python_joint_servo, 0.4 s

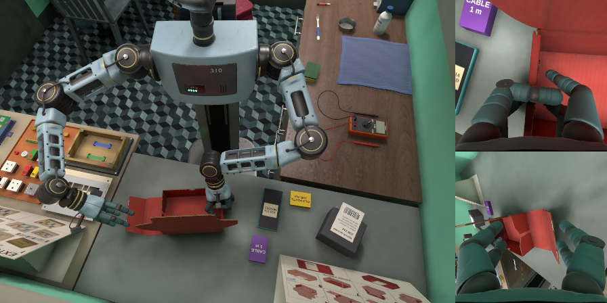R joints 59 70 -67 88 -61 65 -72, 510 -281 918, 15 65 -74, -16 -73 -67, 87, tips 19 -51 131, 19 52 131, -19 51 132, -19 -51 131. L joints 75 23 -100 107 -132 87 9, 451 50 837, 39 14 -91, 16 -98 -9, 0, tips 18 30 131, 19 22 82, -19 -7 127, -19 14 128. Torso joints 688. Base. Camera 748 105 1834, -47 -4 -88, -3 100 -3
right.servo_j([1.032, 1.214, -1.173, 1.538, -1.061, 1.137, -1.250])
right.gripper.move(0.087)
right.move_thumb(0.019, -0.051, 0.131)
right.move_index(0.019, 0.052, 0.131)
right.move_middle(-0.019, 0.051, 0.132)
right.move_ring(-0.019, -0.051, 0.131)
left.servo_j([1.311, 0.395, -1.752, 1.869, -2.302, 1.521, 0.149])
left.gripper.move(0.000)
left.move_thumb(0.018, 0.030, 0.131)
left.move_index(0.019, 0.022, 0.082)
left.move_middle(-0.019, -0.007, 0.127)
left.move_ring(-0.019, 0.014, 0.128)
torso.move(0.688)
base.move(0.000, 0.000, 0.000)

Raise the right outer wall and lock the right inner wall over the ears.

right.servo_j([0.994, 1.292, -1.176, 1.648, -1.057, 1.059, -1.200])
right.move_middle(-0.019, 0.051, 0.131)
left.servo_j([1.314, 0.332, -1.769, 1.808, -2.288, 1.572, 0.134])
left.move_index(0.019, 0.023, 0.089)
left.move_middle(-0.019, 0.008, 0.118)
left.move_ring(-0.019, -0.001, 0.122)
